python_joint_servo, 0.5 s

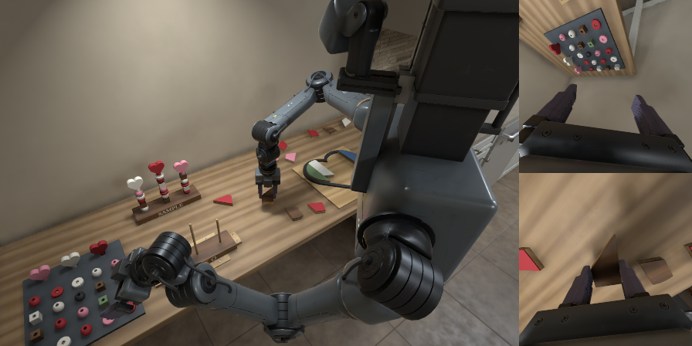R joints 91 54 -110 116 -72 -8 44, 402 -274 70, 0 0 -100, -96 -28 0, 46. L joints 28 -5 18 121 -24 -103 21, 578 332 298, 69 11 -71, -27 95 -12, 94. Torso joints 550. Base. Camera 178 566 903, 22 -74 -64, -96 -28 -1
right.servo_j([1.583, 0.949, -1.919, 2.027, -1.260, -0.141, 0.771])
right.gripper.move(0.046)
left.servo_j([0.488, -0.081, 0.314, 2.106, -0.416, -1.793, 0.364])
left.gripper.move(0.094)
torso.move(0.550)
base.move(0.000, 0.000, 0.000)

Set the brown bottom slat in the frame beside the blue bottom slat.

right.servo_j([1.571, 1.448, -1.931, 2.252, -1.283, -0.224, 1.290])
right.gripper.move(0.036)
left.servo_j([0.495, -0.080, 0.313, 2.107, -0.415, -1.801, 0.363])
torso.move(0.548)
